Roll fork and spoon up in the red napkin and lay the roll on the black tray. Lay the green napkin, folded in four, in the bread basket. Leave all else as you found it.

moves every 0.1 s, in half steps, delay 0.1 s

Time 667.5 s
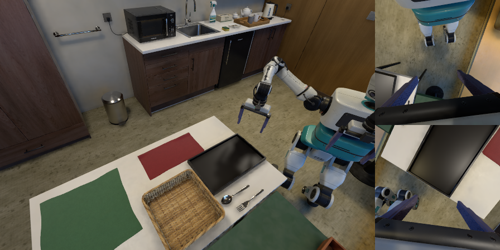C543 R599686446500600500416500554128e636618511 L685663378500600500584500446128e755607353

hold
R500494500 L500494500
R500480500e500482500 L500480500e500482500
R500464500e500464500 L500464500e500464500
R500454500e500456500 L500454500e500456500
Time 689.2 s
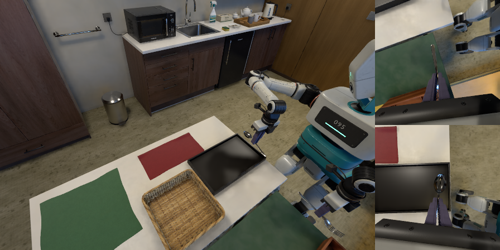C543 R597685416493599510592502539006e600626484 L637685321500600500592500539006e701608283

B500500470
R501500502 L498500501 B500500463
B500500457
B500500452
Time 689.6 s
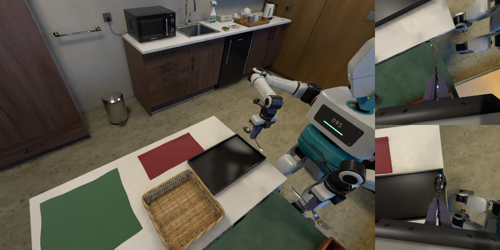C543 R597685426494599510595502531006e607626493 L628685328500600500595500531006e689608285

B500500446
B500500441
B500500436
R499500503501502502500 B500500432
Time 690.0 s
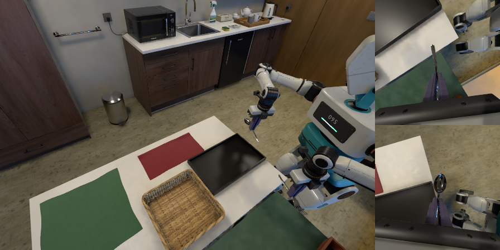C543 R601685444496599511599502515006e621627509 L615685343500600500599500514006e668608290

L500500503 B500500429
R500500500500500500500 B500500426
B500500422
B500500420
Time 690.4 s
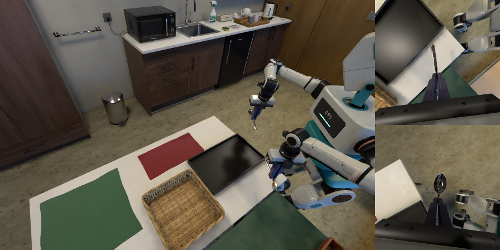C543 R610685467498599512600503492006e645626526 L602685365500600500600500492006e642608302

B500500419
B500500419
B500500418
B500500418
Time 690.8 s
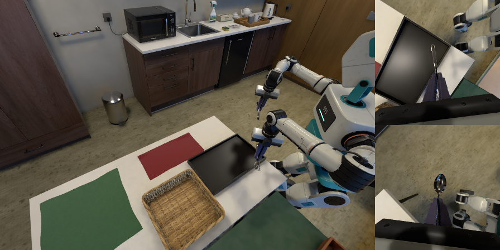C543 R627685490501599512595503468006e675627539 L594685394500600500595500468006e616608323

L500498500 B500500419
B500500421
B500500423
B500500425
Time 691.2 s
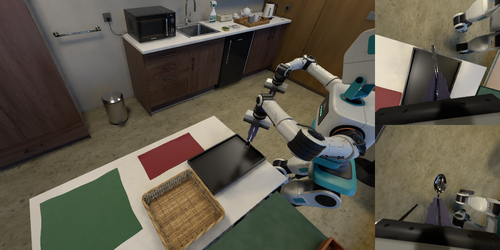C543 R652685510504599511582503442006e715627543 L593685427500600500582500442006e593608356

B500500428
B500500432
B500500436
B500500441
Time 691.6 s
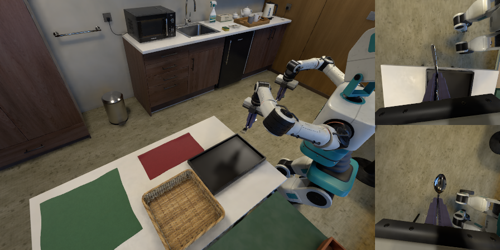C543 R672685519507599510569503428006e737627540 L598685449500600500569500428006e585608376

L500500498 B500500446
B500500451
B500500457
B500500463
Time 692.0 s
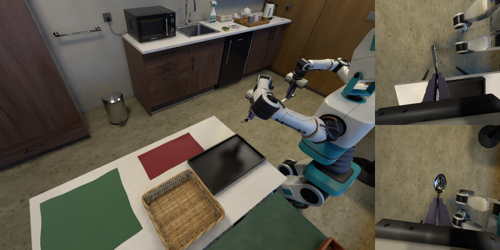C543 R691685524508599509555503417006e758627534 L605685467500600500556500417006e580608397

B500500469
B500500476
B500500483
R498500499 L498500499 B500500490
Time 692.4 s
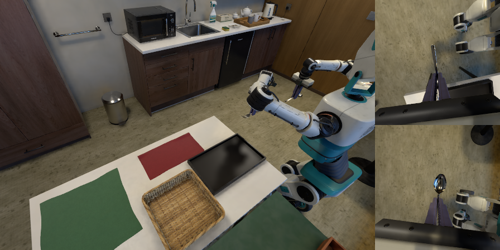C543 R702685525509599508547503412006e770627528 L611685477500600500547500412006e579608410

hold
hold
hold
hold
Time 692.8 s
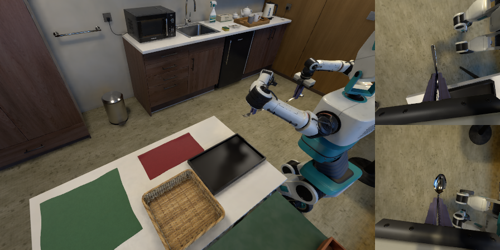C543 R703685525509599508545503411006e771627527 L612685479500600500546500411006e579609412

E503501
E521505
E551513
E584521
E609527
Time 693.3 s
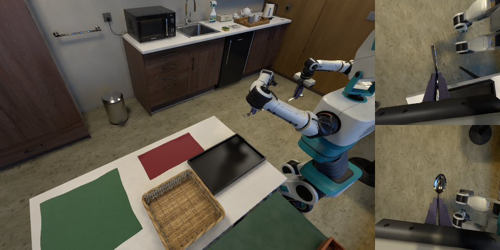C543 R703685525509599508545503411006e771627527 L612685479500600500546500411006e579609412

E618529
E609527
E583521
E549512
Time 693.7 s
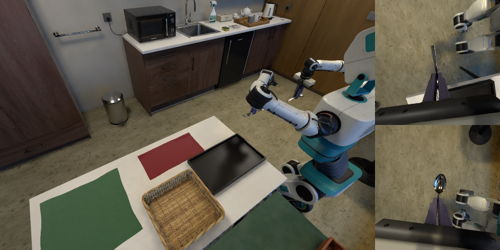C543 R703685525509599508545503411006e772627527 L612685479500600500546500411006e579609412

hold
hold
hold
hold
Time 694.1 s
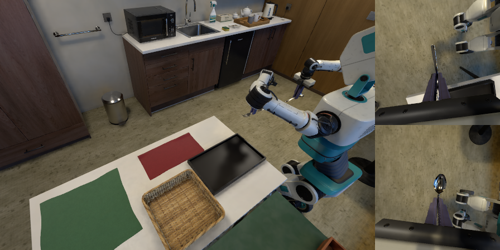C543 R703685525509599508545503411006e772627527 L612685479500600500546500411006e579609412

hold
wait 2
B504500501
B511500502
B518500502
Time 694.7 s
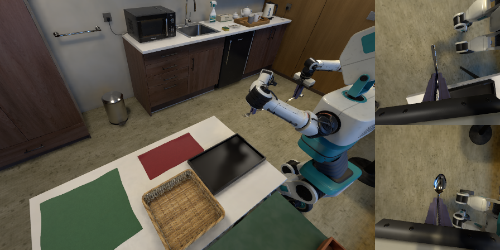C543 R703685526509599508546503411006e771627528 L612685479500600500546500411006e579609412

B523500503
B529500504
B535500505
B541500506
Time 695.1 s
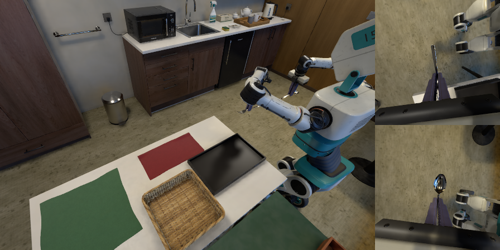C543 R695685538509599508547503412006e763627541 L605685490500600500547500412006e572609423

B546500506
B551501507
B555501507
B559500508
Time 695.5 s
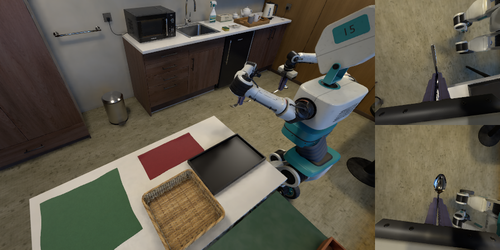C543 R684685555509599508548503413006e754627556 L594685505500600500549500413006e565609435

B562500509
B565501509
B567501509
B569501510
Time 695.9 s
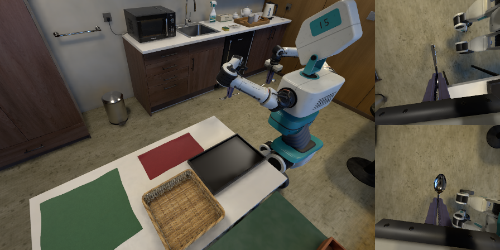C543 R667685579509599508551503414006e737627582 L578685527500600500551500414006e551609456

B570500510
B571500510
B571501510
B571501509
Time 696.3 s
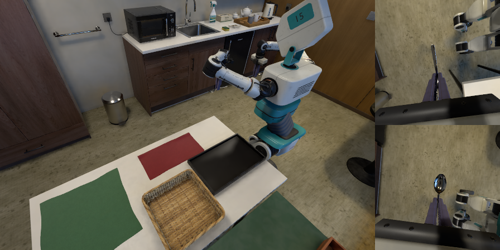C543 R647685606509599509553503415006e717627610 L560685551500600500554500416006e535609479

B569501509
B567500509
B565500509
B563501509
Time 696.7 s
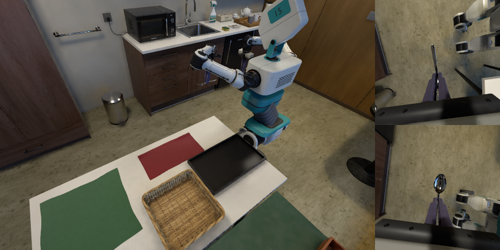C543 R627685631508599509556503417006e697627638 L542685574500600500556500417006e519609501

B560501509
B555500508
B551500507
B546500506
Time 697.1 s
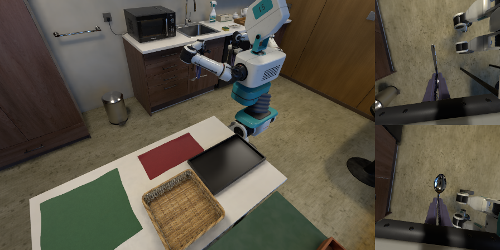C543 R609685652508599509558503419006e678627661 L525685593500600500558500419006e504609520

B541500506
B536500505
B530500504
B524500503
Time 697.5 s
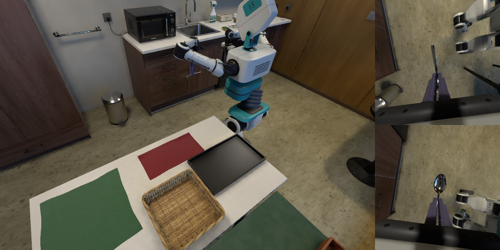C543 R596685667508599509559503420006e663627680 L513685606500600500560500420006e492609535

B518500502
B511500502
B505500501
B502500502
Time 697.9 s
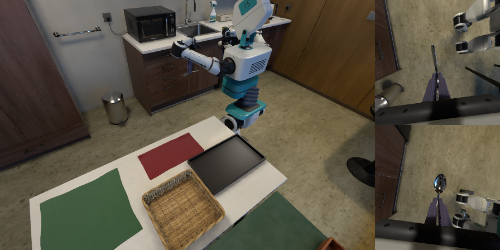C543 R592686671508599509560503420006e659627684 L510685610500600500560500420006e489609538

B504500505
B509500510
B513501515
B517501519
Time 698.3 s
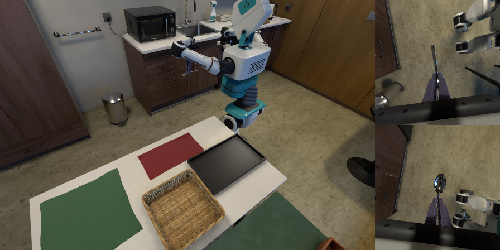C543 R588685673508599510562503421006e656627687 L507685610500600500562500421006e488608538

B521500524
B524500528
B528501532
R499500499 L499500499 B531501536
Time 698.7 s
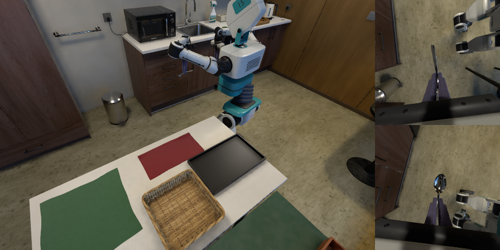C543 R573685678507599510568503426006e641627696 L498685609500600500568500426006e484609536

B535501541
B538502545
B541502548
B544502552
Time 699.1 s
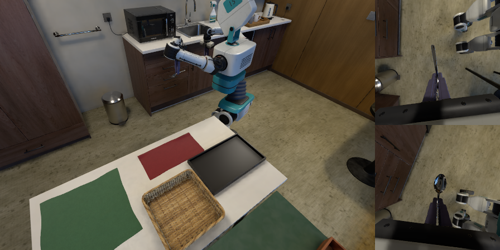C543 R544685684505599511578503437006e605627713 L480685604500600500578500437006e477609529

L502500499 B547502556
R497500500 B550503559
L499500498 B553503562
B556503565
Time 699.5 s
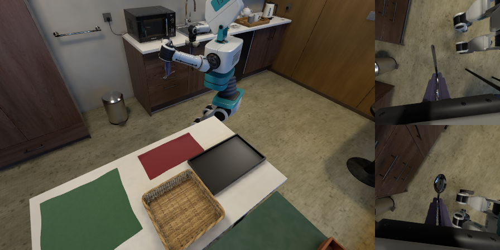C543 R513685685504599512587503450006e574627723 L462685596500600500587500450006e472609523

B558504568
B560504570
B562504573
B564504575
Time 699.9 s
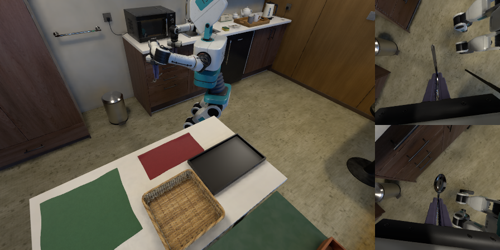C543 R471685679501599512595503470006e524627729 L440685582500600500595500470006e466609513

B566505577
B567505579
B568505581
B569505582
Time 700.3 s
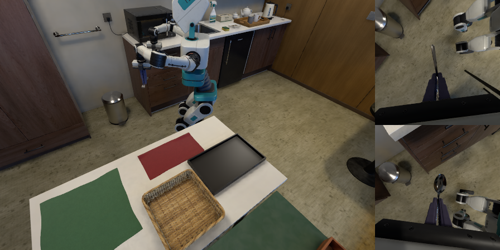C543 R426685662498599512600503494006e466627724 L420685560500600500600500494006e461609499

L500500498 B571506583
B571506584
B572505584
B572505584
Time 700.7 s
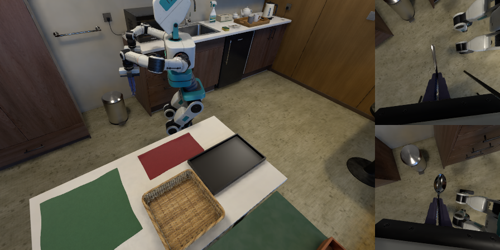C543 R379685628495599511597503523006e394627694 L403685528500600500597500523006e461609480

B572506584
B571506585
B571506584
B571505583
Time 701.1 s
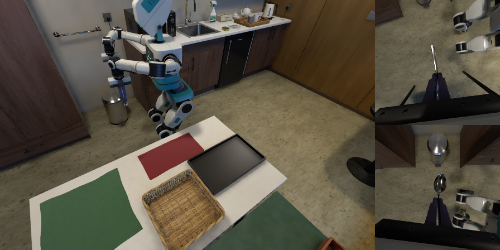C543 R351685592492599510589503545006e355627666 L397685501500600500589500545006e464609469

B570505583
B569505582
B568505580
B567505578
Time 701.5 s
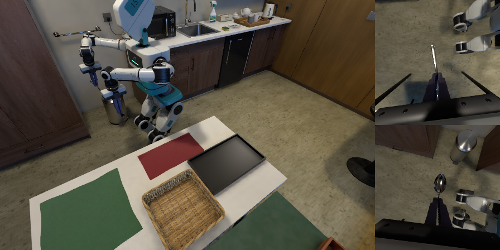C543 R330685546490599507575503566006e315627618 L398685470500600500575500566006e470609456

B565505576
B563504574
B561504572
B559504570
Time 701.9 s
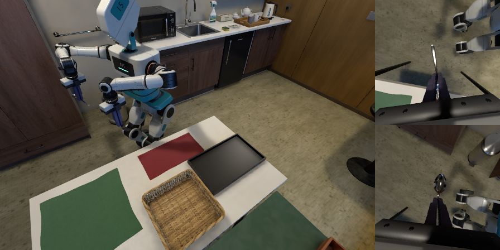C543 R322685501489599505557503582006e290627566 L406685442500600500557500582006e479609445

B557503567
B555503564
B552503561
L500500500 B549503558
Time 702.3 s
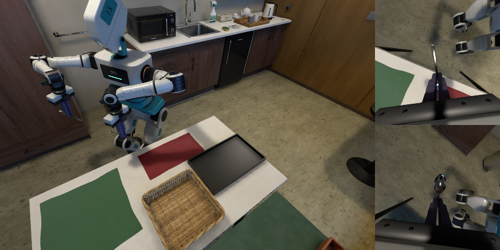C543 R323685460488599502539503592006e279627517 L418685420500600500539500592006e489609438

B546502554
B543502551
B540502547
B537501543
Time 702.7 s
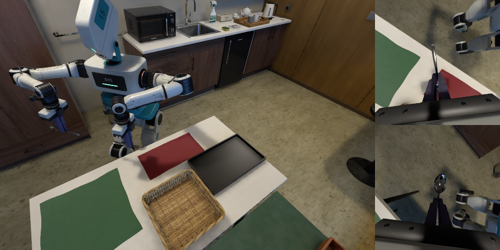C543 R331686428488599500524503597006e278627475 L431685404500600500523500597006e498609434

B533501539
B529501535
R498498502 B526501531
L498500500 B523500526
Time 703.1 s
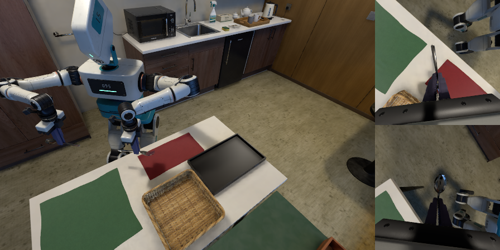C543 R340685405488599499511503599006e282627440 L442685393500600500511500599006e507609431

B519500522
B515500518
B511500513
B507500508
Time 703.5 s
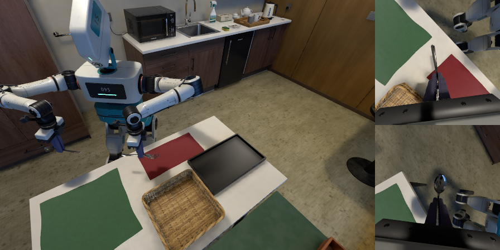C543 R345685395488599498506503600006e285626429 L447685389500600500505500600006e509609431

B503500504
hold
hold
hold
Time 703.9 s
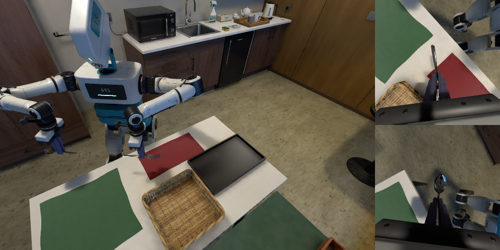C543 R346685393488599498505503600006e286626425 L448685389500600500504500600006e510609431

hold
B500500501
B501500507
B503500517
B504500529
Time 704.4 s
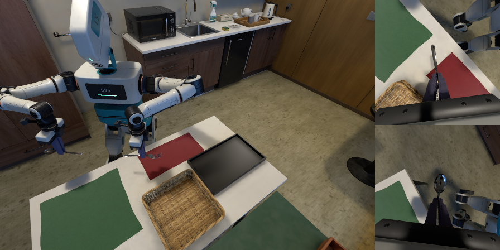C543 R347685392488599497503503600006e286627424 L449685389500600500503500600006e510609431

L502500500 B505500539
R502500500 B507500547
B508501555
R502500498 B509501563
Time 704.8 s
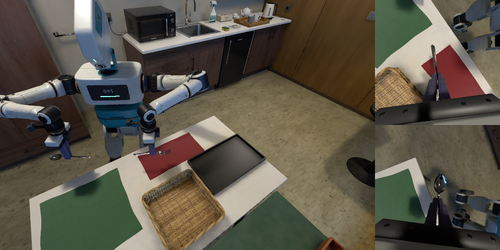C543 R363685383489599496488503599006e299627404 L465685396500600500488500599006e519609447

L502500502 B510501569
B510500573
B510500575
B511501576
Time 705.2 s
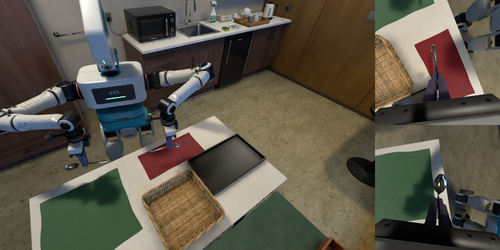C543 R386685375489599494469503595006e315626386 L483685407500600500469500595006e525609465

B511501576
B510501575
B510501572
B509501566
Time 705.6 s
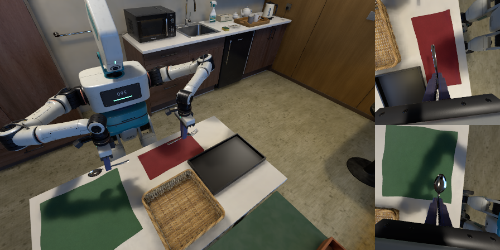C543 R414685371491599492448503585006e343626365 L501685425500600500447500585006e529609491

B508500560
L500500500 B507500553
B507500544
B505500534
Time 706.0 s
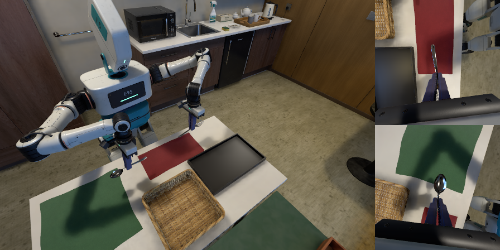C543 R436685373493599490433503574006e369626354 L512685441500600500433500574006e527609513

R499500499 B503500524
L499498499 B502500514
R497500500
L500500497
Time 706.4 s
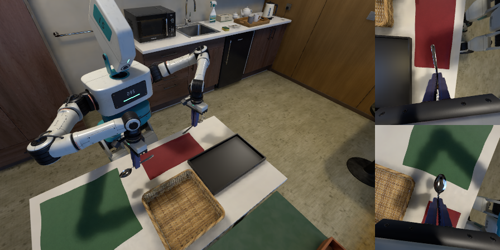C543 R444685374494599489428503570006e380626350 L515685447500600500428500570006e525609521

hold
hold
L500500500
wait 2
R508508509500504500500 L503506500500504500500
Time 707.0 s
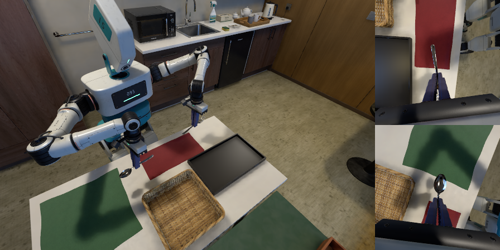C543 R443685374494599490429503570006e379627350 L515685447500600500428500570006e525609521

R518520521500510500500 L506514500500510500500
R535540541500518500500 L511528497500518500500
R550556560500524500500 L516538496500524500500
R561562571500526500500 L518542496500526500500
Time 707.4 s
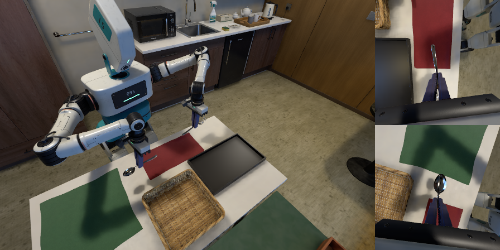C543 R448690379493599490434503575006e386628351 L516689447500600500434500575006e526610520

R567558577499524499500 L521540496499526499500
R570542583500518497500 L523528495499518499500
R573524586500510497500 L524516496500510500500
R571516581501504499500 L521508496
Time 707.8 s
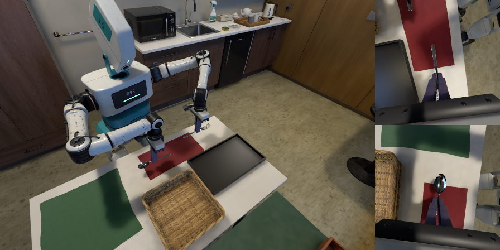C543 R462702396490599491449503586006e407634359 L521697446500600500449500586006e527615519

R563518573 L518506496
R539530546 L511506497
R514540517 L504508499
R503538503 L501508499
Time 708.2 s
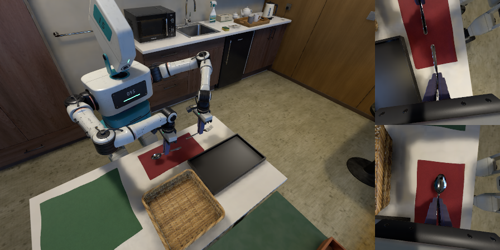C543 R475707411490599491450503587006e423637370 L525699445500600500450500587006e528616518

R500530500501500499511 L500508500
R499516499
hold
hold
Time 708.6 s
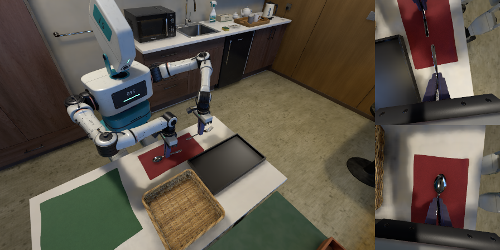C543 R475714411491599492450502587007e422640370 L525700445500600500450500587006e528617518

hold
hold
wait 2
R501486499
R499470499 L499500499
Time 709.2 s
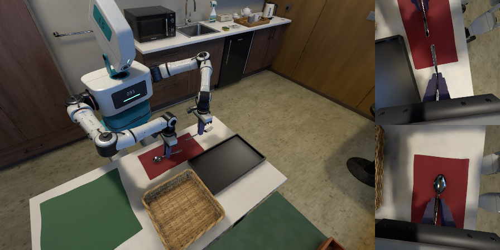C543 R475714411491599492450502587017e422640370 L525700445500600500450500587006e528617518

R485450493 L485500493
R468440481501498499506 L465502481e499492476
R437456464504496496500 L435506462e496484453
R407482448506494494510 L409508449e494484431
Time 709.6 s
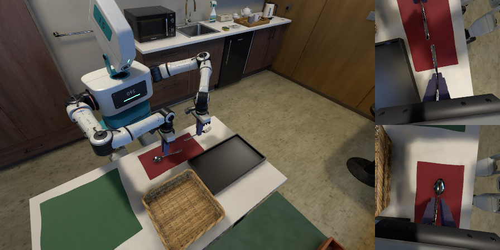C543 R472704409492599493450502587017e419635367 L521701443500600500450500587006e528616515

R395494444507494493500 L396510442500502500500e488486416
R396494445509496494503e368498445 L396510442e484488412
R403496449507496496500 L404516448e481496418
R417496455506496497500 L418526457e480504425
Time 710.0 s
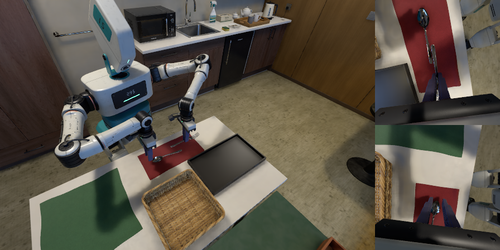C543 R450701397498600497447501585030e392634352 L500703431501600501451500587006e525612497

R448498473503496500500 L451536473e488514450
R479500490501498501500 L482542490e496520473
L499540499
L500530500499500501511
